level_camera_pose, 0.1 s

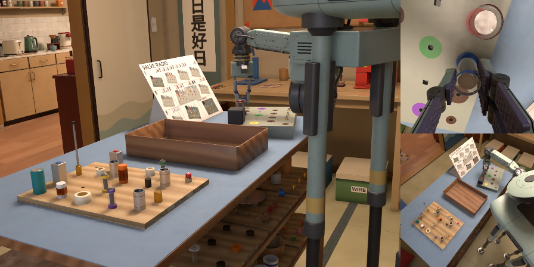R 153 326 1772, 0 100 0, -100 0 -2, 27. Base. Camera 439, -1 25 97, 100 4 0
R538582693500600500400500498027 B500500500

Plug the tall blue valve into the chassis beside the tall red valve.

R539581693500600500400500498042
